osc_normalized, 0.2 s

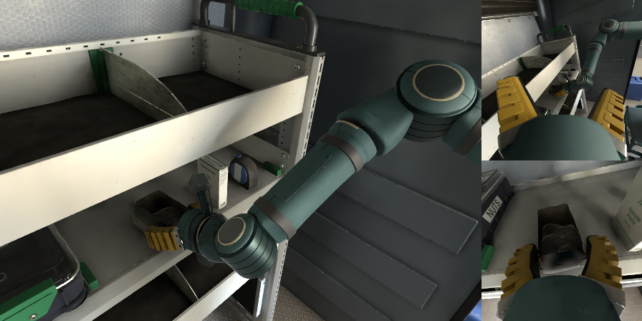R 685 91 848, 90 0 -43, 0 -100 0, 66. L 459 356 1139, 45 -89 -7, -82 -38 -42, 87. Camera 322 316 1261, 57 -62 -54, -71 -70 5

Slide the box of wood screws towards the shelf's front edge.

[-0.008, -0.006, 0.001, 0.000, 0.000, 0.000, 0.12, 0.000, 0.000, 0.000, 0.000, 0.000, 0.000, -1.00]
